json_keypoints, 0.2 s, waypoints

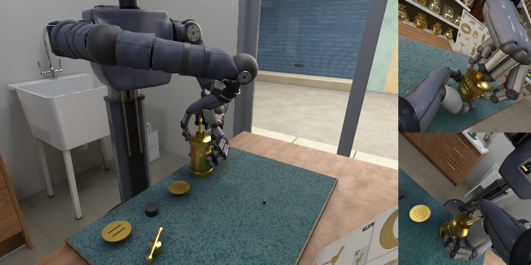R 486 -17 924, -2 -1 -100, -91 -42 2, 60, tips 15 8 125, 24 83 125, 6 83 125, -10 40 63, -21 39 56. L 486 -13 864, 18 -90 -41, -98 -20 0, 51, tips 16 -14 124, 24 -79 126, 6 -80 126, -11 -43 56, -22 -42 51. Camera 1012 -408 1214, -74 55 -39, 60 80 -1
{"right": {"points": [487.5, -16.6, 1043.6, 522.0, -0.4, 923.0, 449.3, -34.1, 924.3], "thumb": [15.1, 7.8, 124.8], "index": [23.6, 82.7, 125.5], "middle": [6.2, 83.2, 125.3], "ring": [-10.1, 39.8, 62.6], "little": [-21.0, 39.3, 56.4]}, "left": {"points": [464.2, 94.8, 913.2, 451.1, -19.6, 864.4, 520.6, -5.7, 864.5], "thumb": [15.6, -13.7, 124.5], "index": [24.2, -79.5, 125.6], "middle": [6.4, -79.8, 125.8], "ring": [-10.6, -43.0, 56.1], "little": [-22.0, -41.6, 50.7]}}

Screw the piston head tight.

{"right": {"points": [487.7, -16.8, 1041.5, 517.1, -7.6, 921.0, 454.5, -26.7, 922.0], "thumb": [15.3, 23.4, 123.8], "index": [22.8, 74.3, 124.6], "middle": [6.2, 73.5, 123.4], "ring": [-10.1, 39.8, 60.3], "little": [-20.2, 40.0, 55.3]}, "left": {"points": [464.3, 94.8, 913.3, 458.6, -18.2, 864.5, 513.4, -7.2, 864.6], "thumb": [18.5, -40.7, 118.5], "index": [23.2, -64.6, 123.6], "middle": [6.3, -68.8, 123.8], "ring": [-10.8, -43.3, 56.0], "little": [-21.6, -41.6, 50.7]}}
